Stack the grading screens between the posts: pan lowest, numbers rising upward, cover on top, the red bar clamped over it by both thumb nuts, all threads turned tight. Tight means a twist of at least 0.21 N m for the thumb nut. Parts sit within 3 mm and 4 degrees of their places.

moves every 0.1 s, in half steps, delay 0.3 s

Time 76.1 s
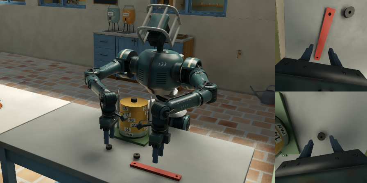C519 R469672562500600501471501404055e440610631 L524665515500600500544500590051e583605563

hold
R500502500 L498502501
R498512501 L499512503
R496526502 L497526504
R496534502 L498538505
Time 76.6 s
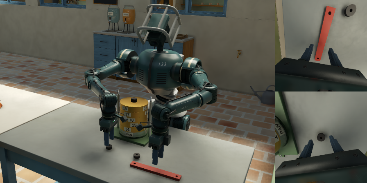C519 R469673562500600500472500404055e440611631 L524665515500600500545500589051e583606563

R497536499 L497546506
R499528498 L498548505
R500518500 L498542501e494512501
L500532500
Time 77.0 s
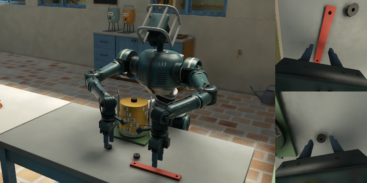C519 R469677562500600500472500404055e440613631 L524670516500600500545500589051e583608563

L500520500
hold
hold
R500500500500500500460 L499500498500500500460
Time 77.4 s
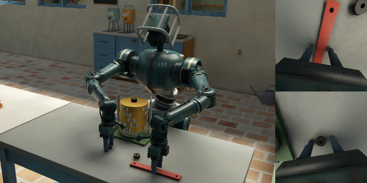C519 R468681562500600500472500404055e441615631 L523679516500600500545500589051e582611563

R500500500500500500460 L500500500500500500460
R500500500500500500460 L500500500500500500460
R500500500500500500460 L500500500500500500464
R500500500500500500465
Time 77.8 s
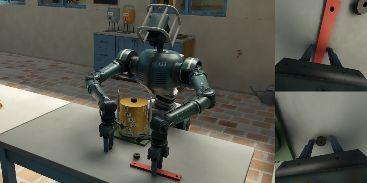C519 R468681562500600500472500404053e441615631 L524680516500600500545500589045e582612563

hold
hold
hold
hold
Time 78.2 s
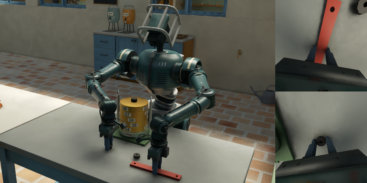C519 R468681562500600500472500404031e441615631 L524680516500600500545500589030e582612563

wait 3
R500484500500498500500e497482499 L497482499
R499464503500496500500e492476502 L496462502
R493436508498484501500e482464505 L495432512
R488418520500472500500 L493410524
R477408533500464500500 L487398539500502500500
R470410546500462500500 L482396551
